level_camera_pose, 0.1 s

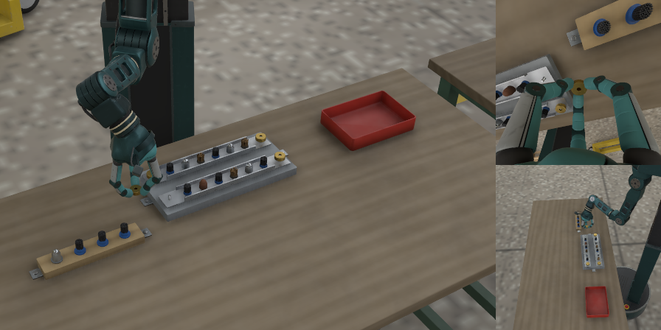R -196 1155 1350, 1 100 1, -95 0 31, 18, tips 0 -17 152, 16 9 151, -15 9 152. Base. Camera 1229, 2 63 78, 100 -4 0
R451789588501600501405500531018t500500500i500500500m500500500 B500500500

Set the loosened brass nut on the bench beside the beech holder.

R446791586500600500410500544004t500513493i486490493m514491492
